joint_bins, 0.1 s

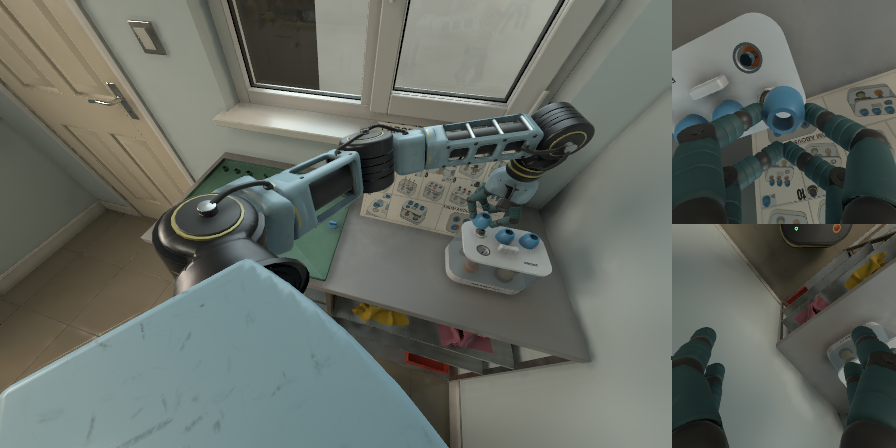R joints -40 134 58 107 -57 88 141, 432 -199 334, 0 0 -100, 0 100 0, 112, tips 19 -66 131, 19 66 131, -19 66 131, -19 -66 131. L joints 79 18 -67 62 -112 99 145, 602 133 189, 6 3 -100, -28 96 1, 28, tips 19 21 130, 19 -22 131, -19 -5 126, -19 5 125. Torso joints 752. Base. Head 54 52. Camera 99 60 605, 36 50 -79, 81 -59 0

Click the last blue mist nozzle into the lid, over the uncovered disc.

128 128 128 128 128 128 128 255 128 128 128 128 128 128 128 128 128 128 128 128 127 126 127 125 127 126 127 30 128 128 128 128 128 128 128 128 128 128 128 128 128 128 128 128 128 128
